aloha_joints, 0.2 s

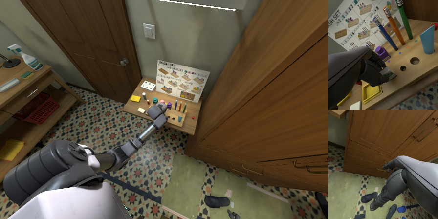R joints -41 21 129 5 -50 17, 270 -330 83, 0 0 -100, 100 0 0, 96, tips 15 -12 123, 26 105 124, 5 106 125, -16 106 122, -40 102 103. L joints 2 6 95 -11 -62 25, 498 353 76, 3 4 -100, -93 -37 -4, 13, tips 14 -33 124, 22 -62 125, 5 -61 125, -12 -43 56, -28 -40 50. Torso joints 539. Base. Head 45 60. Camera 207 48 856, 35 36 -87, 71 -70 0
[0.033, 0.108, 1.662, -0.190, -1.074, 0.445, 0.14, 0.014, -0.033, 0.124, 0.022, -0.062, 0.125, 0.005, -0.061, 0.125, -0.012, -0.043, 0.056, -0.028, -0.040, 0.050, -0.720, 0.364, 2.247, 0.096, -0.870, 0.296, 1.00, 0.015, -0.012, 0.123, 0.026, 0.105, 0.124, 0.005, 0.106, 0.125, -0.016, 0.106, 0.122, -0.040, 0.102, 0.103, 0.539, 0.000, 0.000, 0.000, 0.790, 1.046]

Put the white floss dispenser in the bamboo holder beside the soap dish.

[0.030, 0.106, 1.643, -0.194, -1.053, 0.450, 0.00, 0.015, -0.045, 0.121, 0.022, -0.057, 0.123, 0.005, -0.054, 0.123, -0.012, -0.043, 0.056, -0.027, -0.040, 0.051, -0.720, 0.364, 2.247, 0.096, -0.870, 0.296, 1.00, 0.015, -0.012, 0.123, 0.026, 0.105, 0.124, 0.005, 0.106, 0.125, -0.016, 0.106, 0.122, -0.040, 0.102, 0.103, 0.539, 0.000, 0.000, 0.000, 0.790, 1.045]
